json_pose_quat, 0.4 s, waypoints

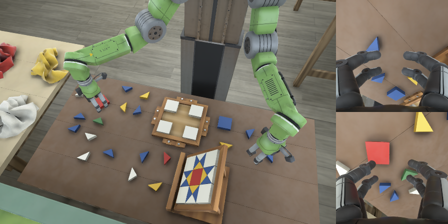R 301 -433 65, 1 1 -100, 52 85 1, 64, tips 18 -40 146, 18 40 147, -18 40 146, -18 -40 147. L 352 301 63, 0 0 -100, 69 -72 0, 39, tips 18 28 131, 18 -28 131, -18 -28 130, -18 28 131. Base. Camera 776 88 914, -51 -19 -84, -29 96 -4
{"right": {"position": [0.301, -0.433, 0.065], "rotation": [0.002, 0.272, 0.962, 0.006], "gripper": 0.064, "thumb": [0.018, -0.040, 0.146], "index": [0.018, 0.040, 0.147], "middle": [-0.018, 0.040, 0.146], "ring": [-0.018, -0.040, 0.147]}, "left": {"position": [0.352, 0.301, 0.063], "rotation": [0.000, -0.927, -0.374, 0.000], "gripper": 0.039, "thumb": [0.018, 0.028, 0.131], "index": [0.018, -0.028, 0.131], "middle": [-0.018, -0.028, 0.130], "ring": [-0.018, 0.028, 0.131]}, "base": [0.000, 0.000, 0.000]}

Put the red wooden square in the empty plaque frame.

{"right": {"position": [0.259, -0.449, 0.058], "rotation": [0.000, 0.299, 0.954, -0.001], "gripper": 0.065, "index": [0.018, 0.041, 0.147], "middle": [-0.018, 0.041, 0.146], "ring": [-0.018, -0.039, 0.147]}, "left": {"gripper": 0.040, "thumb": [0.018, 0.027, 0.131], "middle": [-0.018, -0.027, 0.130]}}
